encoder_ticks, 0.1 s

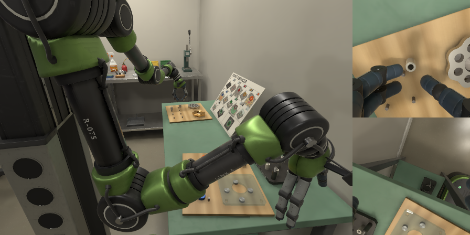R joints 14 1 127 23 -84 149, 514 -279 172, 17 -3 -98, -91 -38 -15, 126, tips 0 -75 146, 12 74 147, -12 74 147. L joints 65 42 51 41 -91 93, 411 759 75, 1 0 -100, 92 -40 1, 21, tips 0 20 145, 12 -18 147, -12 -19 146. Torso joints 691. Base. Camera 191 -540 515, 13 90 -41, 99 -16 -3
2206,2065,3491,2311,1088,3746,126,0,-75,146,12,74,147,-12,74,147,2789,2527,2628,2510,1007,3103,21,0,20,145,12,-18,147,-12,-19,146,691,0,0,2048

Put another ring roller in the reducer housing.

2206,2065,3491,2310,1088,3746,126,0,-75,146,12,74,147,-12,74,147,2790,2528,2626,2509,1011,3102,21,0,20,146,12,-19,147,-12,-18,146,691,0,0,2048
